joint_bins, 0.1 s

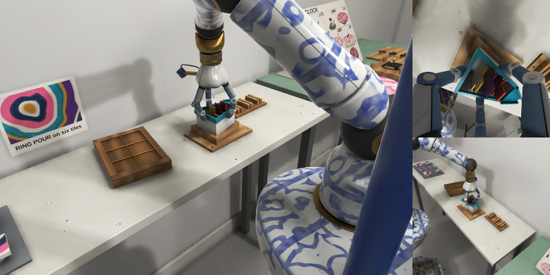R joints -53 45 -66 103 44 63 50, 514 48 82, 0 -2 -100, 20 -98 2, 70, tips 0 -39 145, 40 21 146, -40 20 146. Torso joints 514. Base. Camera -196 470 492, 75 -42 -51, -50 -86 -4

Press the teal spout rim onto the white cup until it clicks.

128 128 128 127 128 129 128 98 128 128 128 128 128 128 128 128 128 127 128 128 128
